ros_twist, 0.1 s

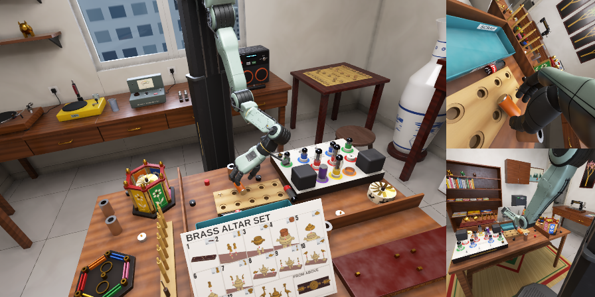R 522 -240 94, -34 -2 -94, -17 -98 8, 44, tips 19 24 149, 31 88 150, 8 88 150, -13 48 80. Base. Camera 1174 -711 818, -71 42 -56, 56 82 -10

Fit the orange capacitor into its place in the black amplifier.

twist: {linear: {x: -0.007, y: -0.057, z: -0.017}, angular: {x: -0.08, y: 0.07, z: -0.23}}
gripper: {position: 0.044}
thumb: {thumb_x: 0.000, thumb_y: 0.000, thumb_z: 0.000}
index: {index_x: 0.000, index_y: 0.000, index_z: 0.000}
middle: {middle_x: 0.000, middle_y: 0.000, middle_z: 0.000}
ring: {ring_x: 0.000, ring_y: 0.000, ring_z: 0.000}
cmd_vel: {linear: {x: 0.000, y: 0.000}, angular: {z: 0.00}}
